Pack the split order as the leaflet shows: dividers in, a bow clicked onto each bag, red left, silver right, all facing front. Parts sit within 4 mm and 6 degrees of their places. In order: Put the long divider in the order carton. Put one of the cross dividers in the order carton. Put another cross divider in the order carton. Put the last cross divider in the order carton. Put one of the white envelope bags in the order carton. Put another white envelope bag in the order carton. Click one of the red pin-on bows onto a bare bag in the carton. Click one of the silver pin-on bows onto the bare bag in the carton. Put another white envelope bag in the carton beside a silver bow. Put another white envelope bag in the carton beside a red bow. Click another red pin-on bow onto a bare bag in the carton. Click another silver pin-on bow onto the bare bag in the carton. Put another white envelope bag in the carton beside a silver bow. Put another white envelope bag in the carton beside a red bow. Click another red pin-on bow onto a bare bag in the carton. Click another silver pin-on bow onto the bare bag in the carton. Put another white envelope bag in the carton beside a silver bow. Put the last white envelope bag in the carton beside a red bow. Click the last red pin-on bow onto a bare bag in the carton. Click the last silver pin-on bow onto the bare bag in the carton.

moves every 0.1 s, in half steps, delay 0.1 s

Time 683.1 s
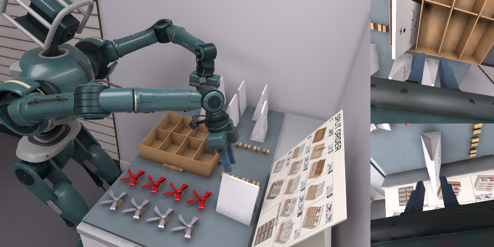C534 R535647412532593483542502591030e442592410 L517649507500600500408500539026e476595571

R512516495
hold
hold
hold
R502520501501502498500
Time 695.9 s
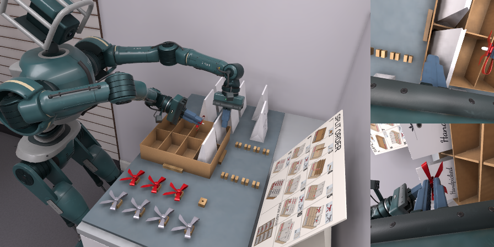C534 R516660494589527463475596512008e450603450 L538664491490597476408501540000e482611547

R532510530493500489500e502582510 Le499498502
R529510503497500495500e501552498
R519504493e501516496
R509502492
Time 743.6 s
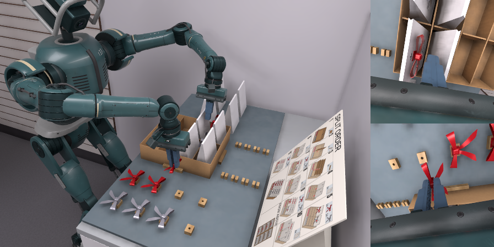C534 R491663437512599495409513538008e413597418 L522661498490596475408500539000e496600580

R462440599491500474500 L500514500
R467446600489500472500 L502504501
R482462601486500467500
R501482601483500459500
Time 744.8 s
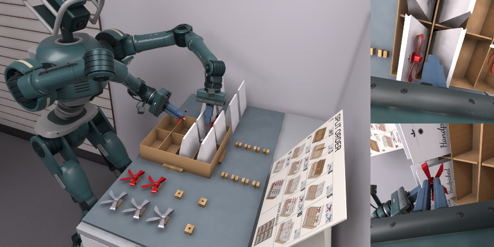C534 R498658500586537465466593514008e436591462 L522664498491596475408501539000e497602580

R536514520493500481500
R527508502497500492500
R516504493
hold
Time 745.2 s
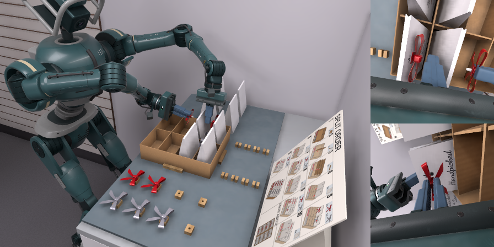C534 R506661506591520463482598508008e440603470 L522664498491596475408501539000e497602580

hold
hold
R504500495498502499500e501510496
R509502492e502518491 L499500502
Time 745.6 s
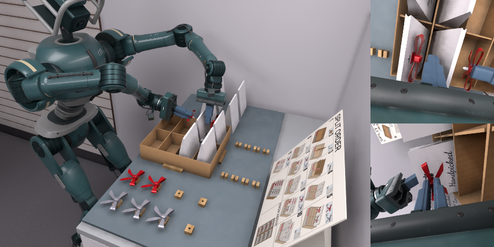C534 R506662506591519463482598508008e440604470 L522664498490596475408501539000e497602580

R512502492e502518489
R514502493501502498500e501514490 L499500502
R512504495e501514493 L496500502
R515504495500500500500 L496500502
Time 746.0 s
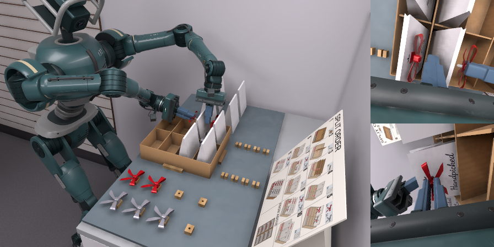C534 R509662504591518462483598508008e440607468 L521665498490596475408501539000e497602580

R515502495 L496500502
R512504495 L496502502
R512502495 L496500502
R512502495 L496500502
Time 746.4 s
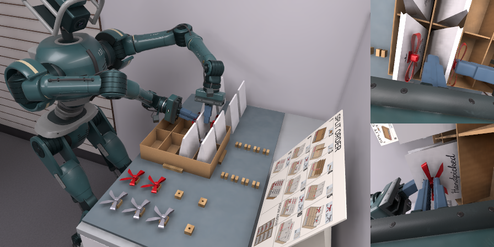C534 R512663503591518462483598508008e440608467 L521665499490596475408501539000e497602581

R510502495 L494500500
R510502495 L493500502502500501500
R511504493 L490500502
R515504492
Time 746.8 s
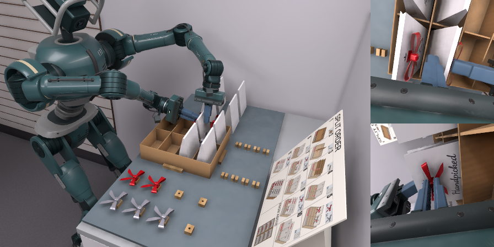C534 R513663503591518462483598508008e441609467 L521665499491597475408502538000e496602581

hold
R511504493
R505504494 L493500499
R500502497 L497500497
R497502497 L501500496
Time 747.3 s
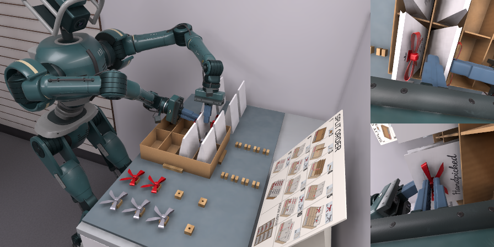C534 R513663503591518462484598508008e441609467 L521665499491597475408502538000e496602582

R494500500 L505500497
hold
hold
hold
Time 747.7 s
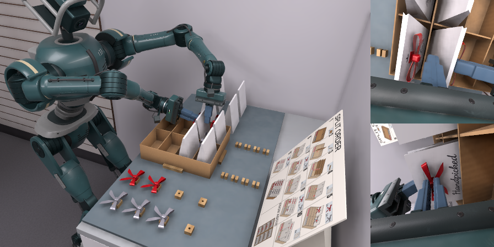C534 R513663503591518462484598508008e440609467 L521665498490597476408500539000e497602580

R499500502500500500517 L500500494
L497500485
L491500471
L485500459
R496500502 L480500446
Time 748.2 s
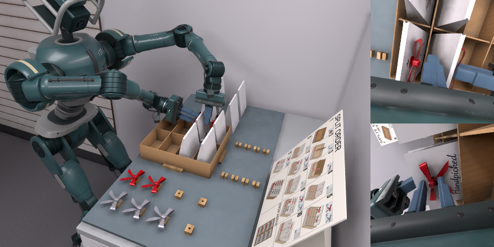C534 R512663503591518462484598508025e441609467 L520665495490597476408500538000e497602578

R489498504 L475500437e497494448
R474494506500500503500 L472500434e495492441
R461492503502500507500 L472498434
R448492487505500515500 L474500435
